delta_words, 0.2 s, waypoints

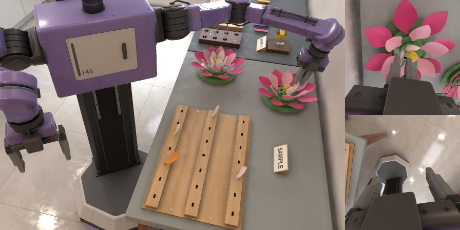R -298 606 462, 0 100 0, -94 0 -35, 94. L 485 743 941, -18 98 3, -96 -18 21, 13. Base. Camera 840, 1 70 71, 100 -1 0

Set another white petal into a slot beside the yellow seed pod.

R right 0 L left 6 up 56 near 24 cw 7 tipright 1 open 7 B500500500
